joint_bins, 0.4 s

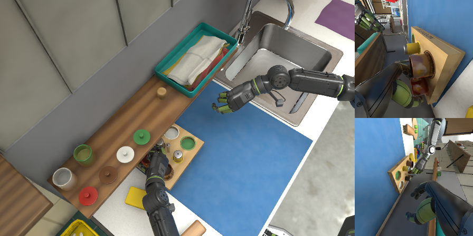R joints 84 57 -82 86 113 -39 -93, 632 -244 175, 75 3 -66, -4 100 0, 43, tips 15 18 125, 24 75 125, 6 76 125, -10 40 66, -21 39 60. L joints 71 22 -79 54 110 -22 -104, 732 67 60, 81 -6 -59, 3 100 -7, 55, tips 14 -11 125, 24 -82 126, 6 -81 126, -10 -43 56, -22 -42 51. Torso joints 476. Base. Camera 427 283 1038, 29 -38 -88, -79 -61 0

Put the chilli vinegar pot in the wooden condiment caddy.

128 128 128 128 128 128 128 114 128 128 128 128 128 128 128 128 128 128 128 128 128 128 128 145 137 108 144 128 133 150 179 129 129 128 128 126 128 128 126 128 128 129 131 129 129 131 128 128 128 128
